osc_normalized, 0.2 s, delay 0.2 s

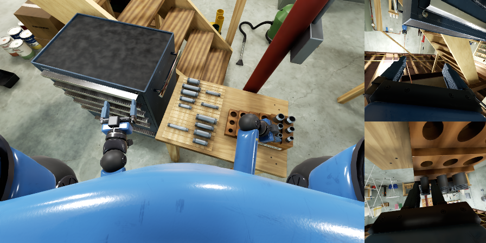R 318 -435 927, -3 -80 -60, 100 -3 0, 29. L 397 244 1078, 99 9 -5, -9 100 0, 94. Base. Head 0 66. Camera 90 0 1601, 41 0 -91, 0 -100 0

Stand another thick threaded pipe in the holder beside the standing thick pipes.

[0.079, 0.144, 0.047, 0.079, -0.068, -0.008, 0.38, 0.000, 0.000, 0.000, 0.000, 0.000, 0.000, -1.00, 0.000, 0.000, 0.000, 0.000, 0.000]
